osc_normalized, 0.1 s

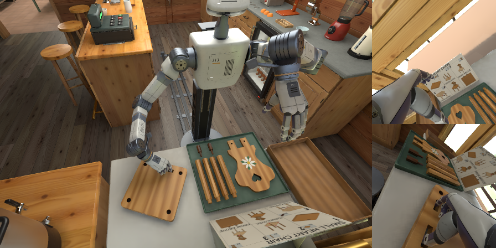R 449 -410 25, 0 0 -100, 47 88 0, 55, tips 15 -1 125, 15 95 126, 6 43 74, -10 40 66, -22 39 60. L 624 -30 501, 0 0 -100, -100 0 0, 96, tips 15 12 123, 21 -106 124, 4 -106 125, -13 -107 122, -28 -104 102. Base. Camera 913 -380 916, -64 14 -76, 22 97 -1

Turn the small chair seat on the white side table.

[0.015, 0.017, 0.003, 0.000, 0.000, -0.070, -0.16, 0.000, 0.000, 0.000, 0.000, 0.000, 0.000, 0.000, 0.000, 0.000, 0.000, 0.000, 0.000, 0.000, 0.000, 0.000, 0.000, 0.000, 0.000, 0.000, 0.000, 0.000, -1.00, 0.000, 0.000, 0.000, 0.000, 0.000, 0.000, 0.000, 0.000, 0.000, 0.000, 0.000, 0.000, 0.000, 0.000, 0.000, 0.000, 0.000, 0.000]
